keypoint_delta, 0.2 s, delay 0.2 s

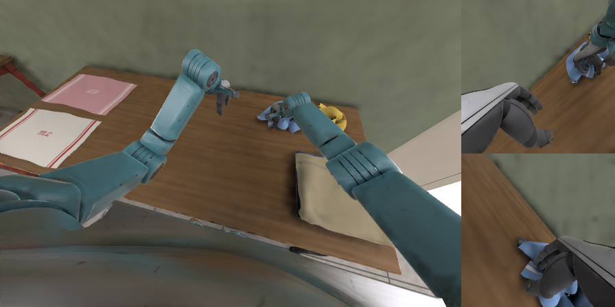R 200 539 510, 0 100 1, 0 -1 100, 34, tips 15 23 125, 21 71 126, 4 71 125. L -29 400 456, 0 100 0, -24 0 -97, 45, tips 15 -17 124, 21 -77 125, 4 -77 125. Base. Head 15 58. Camera 1363, 0 85 53, 100 0 0

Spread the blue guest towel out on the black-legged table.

R500503500499499495499499504t499500500i500500500m500500501 L500500500501500504499500496t500501500i500500500m500500500 B500500500
